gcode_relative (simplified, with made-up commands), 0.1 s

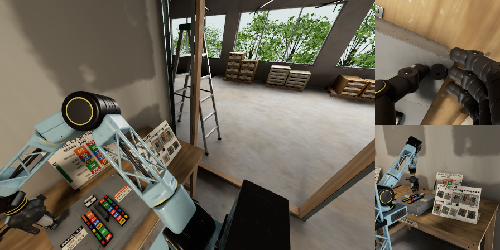R 666 295 116, 0 0 -100, 94 35 0, 32, tips 0 -28 176, 30 26 178, 0 27 178, -30 26 178. Base. Camera -13 130 836, 44 -70 -56, -84 -53 0

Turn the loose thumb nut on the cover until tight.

G91 G1 X0.4 Y-0.2 Z-0.6 A-0.1 B0.0 C9.6 S32.3
